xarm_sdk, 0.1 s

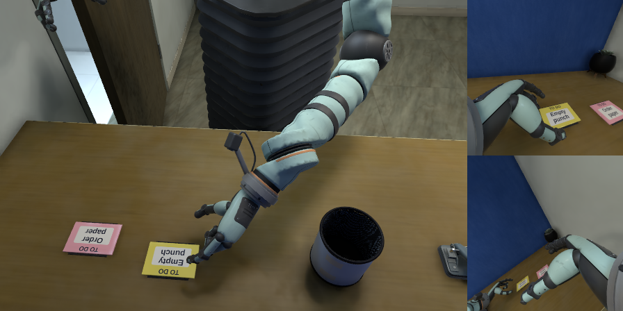R 508 19 282, -4 96 -29, 100 2 -8, 81, tips 13 -10 103, 18 89 104, 3 90 105. L 555 407 59, 55 -54 -64, -71 -71 0, 46, tips 13 1 103, 13 -79 103, 5 -37 62. Camera 669 642 545, -42 -51 -75, -76 65 -1
right.set_servo_cartesian([508.0, 19.0, 281.5, -165.4, -72.4, 77.3])
right.set_gripper_position(850)
right.move_thumb(12.6, -10.3, 103.3)
right.move_index(17.8, 89.0, 104.3)
right.move_middle(3.4, 89.6, 105.3)
left.set_servo_cartesian([555.3, 407.2, 58.5, -179.8, -50.5, -45.1])
left.set_gripper_position(490)
left.move_thumb(13.1, 1.0, 102.9)
left.move_index(13.1, -79.4, 103.5)
left.move_middle(5.4, -36.7, 62.4)

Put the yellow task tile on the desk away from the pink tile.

right.set_servo_cartesian([507.8, 18.9, 281.7, -165.7, -72.5, 77.6])
left.set_servo_cartesian([557.6, 405.4, 55.5, -179.8, -50.0, -45.1])
left.set_gripper_position(489)
left.move_thumb(13.3, 1.1, 102.7)
left.move_index(13.2, -79.4, 103.4)
left.move_middle(5.4, -36.7, 62.5)
